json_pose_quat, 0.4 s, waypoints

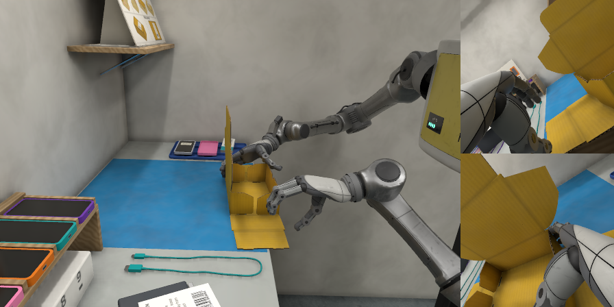R 558 -229 907, 4 92 -40, 97 -13 -19, 104, tips 6 -39 115, 25 143 112, 6 142 113, -11 142 109. L 493 58 923, 59 2 -81, -81 -2 -59, 67, tips 12 -9 134, 25 -92 136, 6 -92 135, -12 -93 131. Base. Camera 633 731 1316, -1 -94 -34, -100 0 3
{"right": {"position": [0.558, -0.229, 0.907], "rotation": [0.418, -0.662, -0.511, -0.355], "gripper": 0.104, "thumb": [0.006, -0.039, 0.115], "index": [0.025, 0.143, 0.112], "middle": [0.006, 0.142, 0.113], "ring": [-0.011, 0.142, 0.109]}, "left": {"position": [0.493, 0.058, 0.923], "rotation": [0.223, -0.682, 0.663, -0.215], "gripper": 0.067, "thumb": [0.012, -0.009, 0.134], "index": [0.025, -0.092, 0.136], "middle": [0.006, -0.092, 0.135], "ring": [-0.012, -0.093, 0.131]}, "base": [0.000, 0.000, 0.000]}

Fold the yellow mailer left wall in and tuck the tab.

{"right": {"position": [0.558, -0.229, 0.906], "rotation": [0.418, -0.661, -0.511, -0.357], "thumb": [0.006, -0.039, 0.114], "index": [0.024, 0.140, 0.113], "ring": [-0.012, 0.142, 0.109]}, "left": {"position": [0.498, 0.060, 0.862], "rotation": [0.227, -0.696, 0.648, -0.210], "ring": [-0.011, -0.093, 0.131]}}
